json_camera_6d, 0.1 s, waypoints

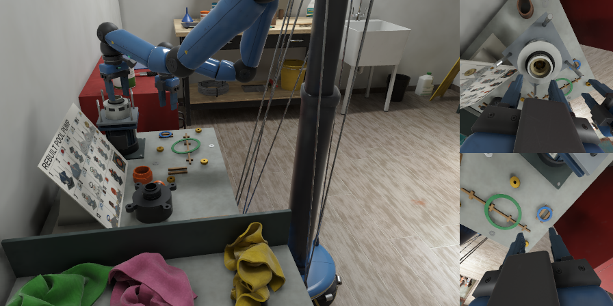R -261 -204 1464, -4 87 50, -84 -30 45, 50. L -419 -220 1304, 0 86 50, 61 -40 68, 54. Base. Camera 724, 1 -86 -50
{"right": {"position": [-0.261, -0.204, 1.464], "rotation": [-0.537, 0.404, -0.740, -0.843, -0.296, 0.450], "gripper": 0.050}, "left": {"position": [-0.419, -0.220, 1.304], "rotation": [-0.789, -0.311, 0.531, 0.615, -0.397, 0.681], "gripper": 0.054}, "base": [0.000, 0.000, 0.000]}

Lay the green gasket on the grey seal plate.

{"right": {"position": [-0.250, -0.188, 1.471], "rotation": [-0.428, 0.454, -0.781, -0.904, -0.226, 0.363], "gripper": 0.048}, "left": {"position": [-0.394, -0.203, 1.292], "rotation": [-0.748, -0.330, 0.576, 0.663, -0.385, 0.642], "gripper": 0.054}, "base": [-0.001, 0.000, 0.000]}
